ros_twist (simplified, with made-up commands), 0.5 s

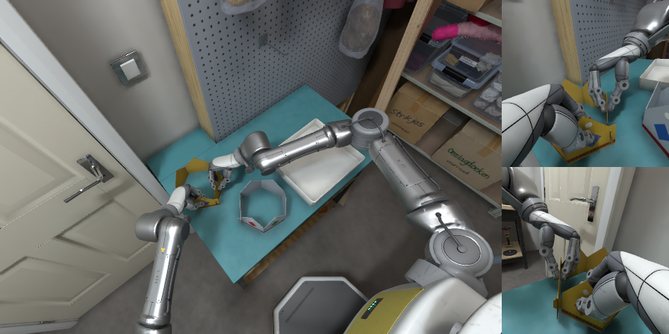R 715 -23 75, -14 46 -88, 84 53 14, 0, tips 17 42 134, 25 55 135, 7 54 135, -12 51 131. L 713 54 76, -20 -44 -88, -80 59 -11, 0, tips 17 -42 134, 25 -55 135, 6 -54 135, -11 -52 131. Camera 333 143 926, 36 -32 -88, -71 -71 -3

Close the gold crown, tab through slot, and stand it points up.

right_twist: {linear: {x: -0.015, y: 0.006, z: -0.007}, angular: {x: 0.01, y: 0.00, z: 0.01}}
right_gripper: {position: 0.000}
right_thumb: {thumb_x: -0.002, thumb_y: 0.000, thumb_z: 0.000}
right_index: {index_x: 0.000, index_y: 0.000, index_z: 0.000}
right_middle: {middle_x: 0.000, middle_y: 0.000, middle_z: 0.000}
right_ring: {ring_x: 0.000, ring_y: 0.000, ring_z: 0.000}
left_twist: {linear: {x: 0.000, y: -0.001, z: -0.005}, angular: {x: 0.02, y: -0.01, z: 0.00}}
left_gripper: {position: 0.000}
left_thumb: {thumb_x: 0.000, thumb_y: 0.000, thumb_z: 0.000}
left_index: {index_x: 0.000, index_y: 0.000, index_z: 0.000}
left_middle: {middle_x: 0.000, middle_y: 0.000, middle_z: 0.000}
left_ring: {ring_x: 0.000, ring_y: 0.000, ring_z: 0.000}
